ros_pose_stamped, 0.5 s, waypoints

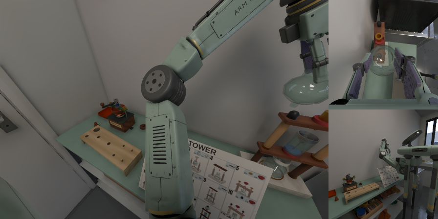R 664 -185 1272, 6 -58 -81, -99 -11 1, 50. Base. Camera 235 39 1348, 73 36 -57, 44 -90 0
pose: {position: {x: 0.6639, y: -0.1855, z: 1.2722}, orientation: {x: 0.711, y: -0.633, z: 0.226, w: 0.207}}
gripper: {position: 0.0502}
base: {forward: 0.0000, left: 0.0000, turn_left: 0.000}

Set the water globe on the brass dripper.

pose: {position: {x: 0.6925, y: -0.2850, z: 1.2767}, orientation: {x: 0.690, y: -0.656, z: 0.222, w: 0.212}}
gripper: {position: 0.0364}
base: {forward: -0.0001, left: 0.0001, turn_left: 0.000}
